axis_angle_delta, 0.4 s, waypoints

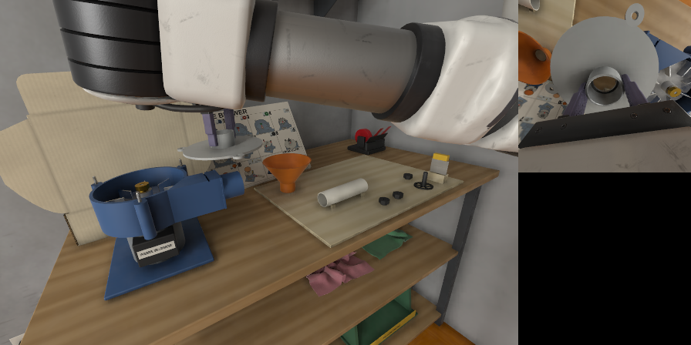R 726 154 241, -1 0 -100, -54 84 0, 59. Base. Camera 186 326 362, 84 -40 -36, -46 -88 -9

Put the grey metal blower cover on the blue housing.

position: -0.9 16.6 1.3; rotation: 0.12 -0.36 -0.93 1.0; gripper: 5.0
base: 0.0 0.0 0.0
